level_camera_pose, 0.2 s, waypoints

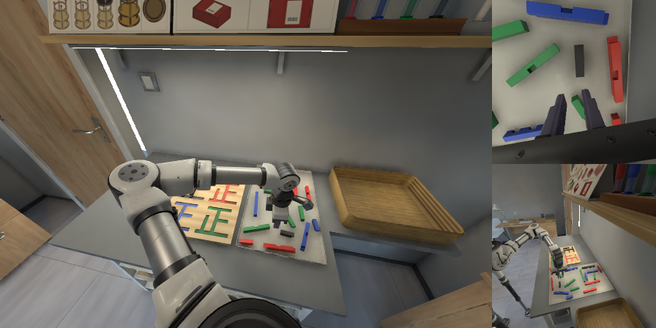R 112 540 348, 0 100 1, -12 1 -99, 24. Base. Head 3 38. Camera 600, 0 62 79, 100 0 0
R528635337500600501488501401024 B500500500 E500500

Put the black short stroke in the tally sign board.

R536636332500600501475501403024
